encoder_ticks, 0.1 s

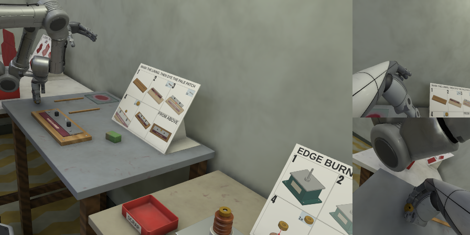R joints 103 4 -123 82 -56 3 167, 438 243 23, 0 1 -100, 8 100 1, 20, tips 16 34 134, 26 70 135, 7 70 135, -11 44 67. L joints 33 16 -11 133 19 -84 71, 639 113 346, 41 -73 -55, -91 -31 -26, 104, tips 9 10 133, 25 -112 135, 7 -113 135, -11 -113 131. Torso joints 772. Camera 199 -1450 558, 51 79 -34, 86 -51 9
3221,2092,647,2984,1412,2079,3951,20,16,34,134,26,70,135,7,70,135,-11,44,67,2424,2232,1927,3562,2262,1094,2861,104,9,10,133,25,-112,135,7,-113,135,-11,-113,131,772

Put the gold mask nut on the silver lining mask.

3242,2101,646,3004,1456,2076,3919,5,17,47,130,25,63,133,7,64,133,-11,44,64,2422,2232,1926,3562,2261,1095,2860,104,9,10,133,25,-112,135,7,-113,135,-11,-113,131,773
